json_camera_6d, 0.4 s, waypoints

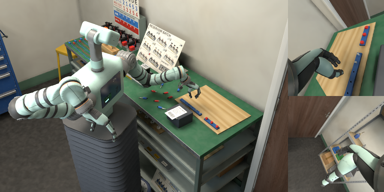R -148 137 1121, 5 79 61, 88 26 -40, 81, tips 13 -10 103, 18 89 104, 3 90 105. L 311 3 1932, 4 79 61, -100 6 -1, 17, tips 12 -25 105, 20 -54 105, 6 -54 105. Base. Camera 1284, -4 -80 -60
{"right": {"position": [-0.148, 0.137, 1.121], "rotation": [0.474, -0.551, 0.687, 0.879, 0.256, -0.401], "gripper": 0.081, "thumb": [0.013, -0.010, 0.103], "index": [0.018, 0.089, 0.104], "middle": [0.003, 0.090, 0.105]}, "left": {"position": [0.311, 0.003, 1.932], "rotation": [0.047, 0.604, -0.796, -0.998, 0.061, -0.012], "gripper": 0.017, "thumb": [0.012, -0.025, 0.105], "index": [0.020, -0.054, 0.105], "middle": [0.006, -0.054, 0.105]}, "base": [0.000, 0.000, 0.000]}

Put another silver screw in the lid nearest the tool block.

{"right": {"position": [-0.148, 0.137, 1.121], "rotation": [0.474, -0.549, 0.688, 0.879, 0.258, -0.400], "gripper": 0.081, "thumb": [0.013, -0.010, 0.103], "index": [0.018, 0.089, 0.104], "middle": [0.003, 0.090, 0.105]}, "left": {"position": [0.329, 0.055, 1.921], "rotation": [-0.012, 0.602, -0.799, -0.999, 0.027, 0.035], "gripper": 0.017, "thumb": [0.012, -0.024, 0.105], "index": [0.020, -0.055, 0.105], "middle": [0.006, -0.054, 0.105]}, "base": [-0.001, 0.000, 0.001]}
